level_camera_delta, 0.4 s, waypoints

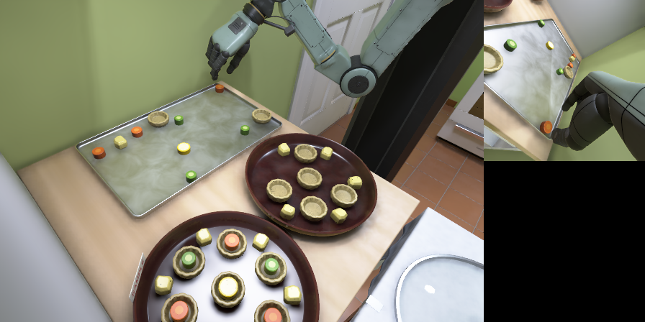R -26 434 790, -25 94 21, -69 -3 -72, 24, tips 19 26 148, 20 86 150, 8 52 89, -13 48 80. Base. Camera 511, 5 71 70, 100 -7 0

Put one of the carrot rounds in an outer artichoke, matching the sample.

R492509511501506502499t500500500i500500500m500500501r500500500 B500500500
